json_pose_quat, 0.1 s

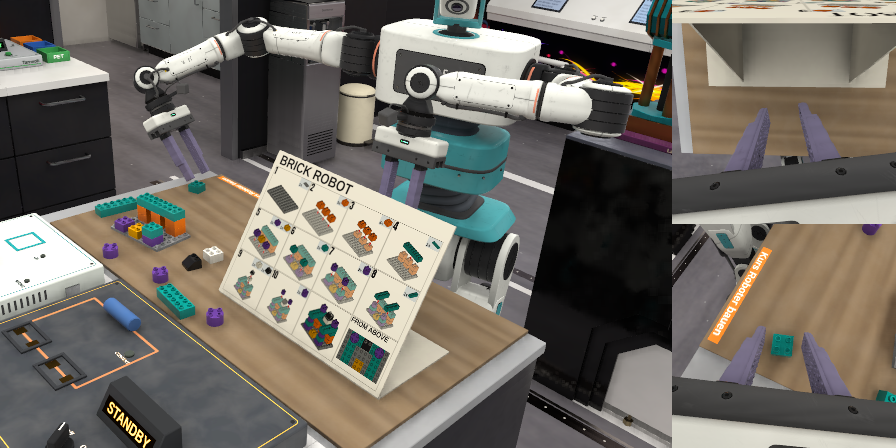R 272 -568 61, -4 57 -82, 100 6 0, 51. L 451 70 187, 21 -2 -98, -9 -100 0, 41. Base. Camera 1528 542 748, -79 -43 -44, -51 86 6
{"right": {"position": [0.272, -0.568, 0.061], "rotation": [0.219, -0.654, -0.694, -0.205], "gripper": 0.051}, "left": {"position": [0.451, 0.070, 0.187], "rotation": [0.006, 0.993, -0.046, 0.105], "gripper": 0.041}, "base": [0.000, 0.000, 0.000]}

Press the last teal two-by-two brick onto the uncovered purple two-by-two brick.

{"right": {"position": [0.272, -0.568, 0.058], "rotation": [0.218, -0.655, -0.694, -0.205]}}
